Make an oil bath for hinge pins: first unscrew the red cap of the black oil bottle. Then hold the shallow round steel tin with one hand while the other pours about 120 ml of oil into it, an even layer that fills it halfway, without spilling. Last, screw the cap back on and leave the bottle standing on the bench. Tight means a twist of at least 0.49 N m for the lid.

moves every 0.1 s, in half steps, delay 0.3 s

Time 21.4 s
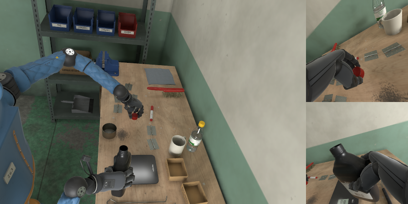C540 R500703381518561577598492483050t517513624i527580625m506580624r485579621e439718286 L511734492499600499413499452030t515476623i526431625m506429624r486437621e418655499

R506492488499494498500 L499532498e516516487
R504492489497496500500 L497522497e512512490
R499494493 L496512498
hold
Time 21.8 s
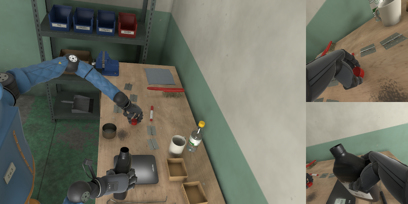C540 R501702378513562577599491490050t517513624i527580625m506580624r485579621e440715282 L511747493499600500411499455030t515476623i526431625m506429624r486437621e421661497

Lt508460483
hold
L499496498t506469490i498521494m500513496
Lt501489498i499507499m500504499
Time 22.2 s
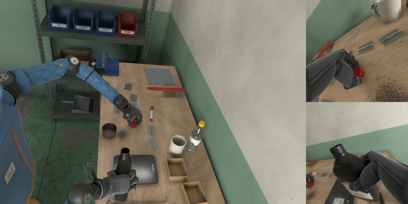C540 R502702377512563577599491492050t517513624i527580625m506580624r485579621e441714281 L511750493500600500411499455030t515476623i526431625m506429624r486437621e422663496

L497496497t499500500i500499500m500499500r500499500
L497494497t499501500i500499500m500498500r500498500
Rt504546485i498474494r500493499 Lt500501500i500498500m500498500r500497500
L499494498t500502500i500498500m500498500r500497500
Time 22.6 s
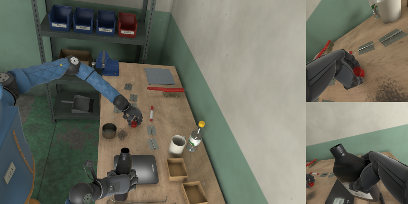C540 R502702377512563577599491492050t517513624i527580625m506580624r485579621e441714281 L511750493500600500411500455031t516477623i526431625m506429625r486437621e422663496

L497490500t500506500i501495500m500495500r499493500
L497478497t501511499i501489499m500489499r499485500
L496466498t501513500i501486500m500485500r499484500
L493448498499498498500t501515500i502484500m500483500r498481500
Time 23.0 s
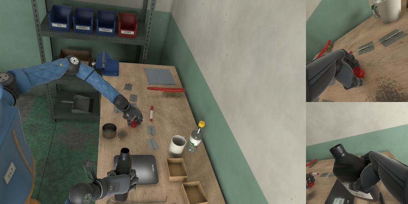C540 R502702377512563577599491492050t516513623i527580625m506580624r485579621e441714281 L511750493500600500411499455036t515480624i526428625m506426625r486434621e422662496

L489434496497496497500t501516500i502483500m500483500r498481500
L467436488491492492500t501517500i501486500m500482500r498481500
L445446483483486485500t501516498i501488499r499485500
L432464480479482484500i501491498e428496538
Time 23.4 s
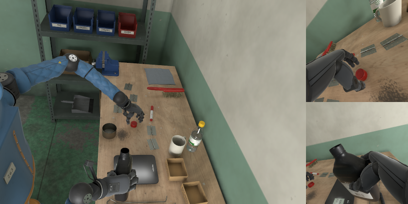C540 R502702377512563577599491492050t516513623i527580625m506580624r485579621e441714281 L511741493501600499411500454068t516495624i527411625m506409625r484414621e418658499

L428482478478482482500t500505499r499494500e424504533
L427490477478482482500
L427492474476480480500
L427494474476480480500
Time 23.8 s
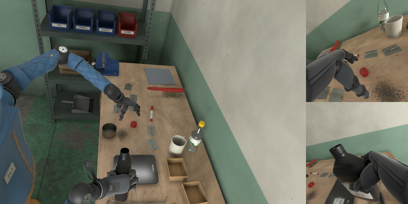C540 R502702377512563577599491492050t516513623i527580625m506580624r485579621e441714281 L501732490511599489416503445096t517511622i529397624m506394625r482397622e406656506

L430490477478482482500
L436490478479482484500
L441492478480484485500
L446494482481486487500
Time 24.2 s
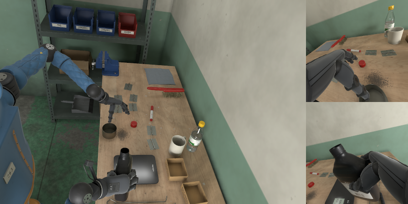C540 R502702377512563577599491492050t516513623i527580625m506580624r485579621e441714281 L484730484530592474427504431096t517513622i529394623m506393625r482393621e383661513

L453496484486488489500
L462496485490490490500
L469494487491492492500
L481496492493496495500
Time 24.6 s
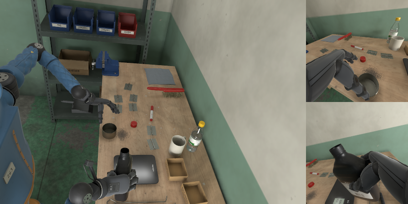C540 R502702377512563577599491492050t516513623i527580625m506580624r485579621e441713281 L473728480543584466436502423096t517513622i529394623m506393625r482393621e373662514

hold
hold
hold
hold
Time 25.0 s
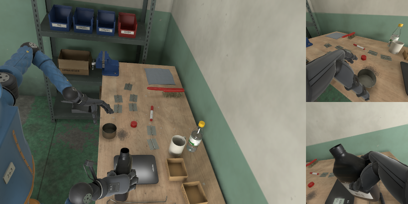C540 R502702377512563577599491492050t516513623i527580625m506580624r485579621e441713281 L467728478550578463441500419096t517513622i529394623m506393625r482393621e366662513

Rt506546485i498474494r500493499
hold
L499496496
hold
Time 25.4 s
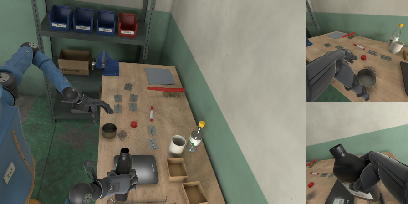C540 R502702377512563577599491492050t516513623i527580625m506580624r485579621e441713281 L467728478550579463441500420096t517513622i529394623m506393625r482393621e366662513

hold
hold
L507514492
L517530486
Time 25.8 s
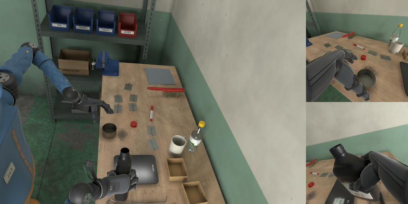C540 R502702377512563577599491492050t516513624i527580625m506580624r485579621e441713281 L467728478550579463441500420096t517513622i529394623m506393625r482393621e367662513

L523542481
L524548478
L520546481
L517540483
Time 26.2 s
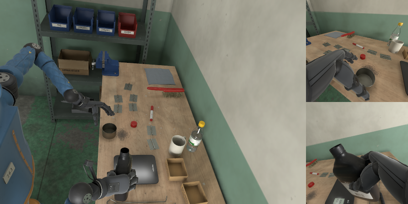C540 R502702377512563577599491492050t516513624i527580625m506580624r485579621e441713281 L469731476550579463440500420096t517513622i529394623m506393625r482393621e371663514

L514532486
L510522490
L503510495
L499500496
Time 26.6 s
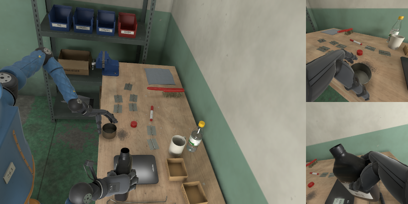C540 R502702377512563577599491492050t516513624i527580625m506580624r485579621e441713281 L475742473550579463440499420096t517513622i529394623m506393625r482393621e384666512

hold
hold
Lt500497501i499508502m500502500r500503500
Lt500495502i499510502m500504500r500505500
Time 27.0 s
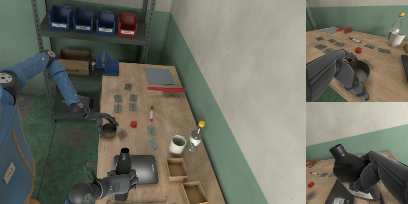C540 R502702377512563577599491492050t516513624i527580625m506580624r485579621e441713281 L476746471550579463441500420096t517513622i529394623m506393625r482393621e387668512

Lm500504500
Lt500495501i500505500m500504500r500504499
Lt500495501i500503500m500504500r500504499
Lt500495500i500503500m500505500r500504500
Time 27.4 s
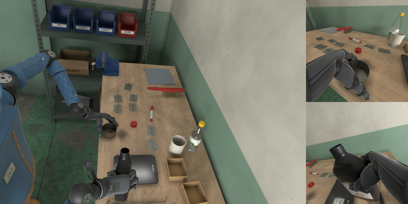C540 R502702377512563577599491492050t516513624i527580625m506580624r485579621e441714281 L476746471550579463441500420095t517510623i528402625m506396625r482397622e387668512

Lt500495500i500504500m500505500r500505500
Lm500505500r501506500
Lt499496500i500504500m500505500
Lt499496500i500504500m500505500r500505500
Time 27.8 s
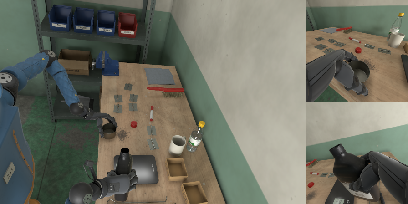C540 R502702377512563577599491492050t516513624i527580625m506580624r485579621e441713281 L476745471550579463440500420083t517504624i528406625m506401625r483402621e387668512

Lt500498500i500499500m500505500r501506500
Lt500501500m500500499
Lt500491501i500504500m500502500
Lt501481501i499510500m500504500
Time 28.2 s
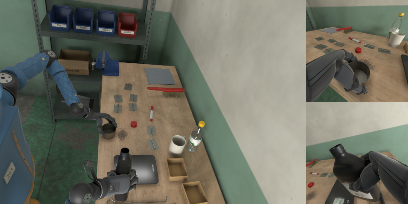C540 R502702377512563577599491492050t516513624i527580625m506580624r485579621e441713281 L476745471550579463441500420076t517500624i528409625m506406625r483408621e387668512

Lt501473500i499514500m500507500r500501500
Lt501475499m500508500
Li499514500r500504500
Lm500509500
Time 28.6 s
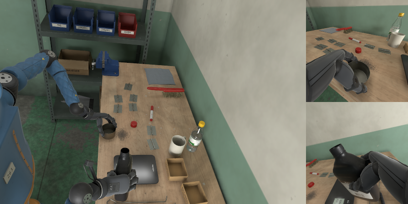C540 R502702377512563577599491492050t516513624i527580625m506580624r485579621e441713281 L476745471550579463441500420073t517498624i528410625m506407624r484412621e387668512

hold
L499494498r500504500
R502498499495500497500 L499478498
R506500501489500493500 L497458497
R507500502488500492500 L500440490501502502500
R508502504484500490500 L505430481501508502500
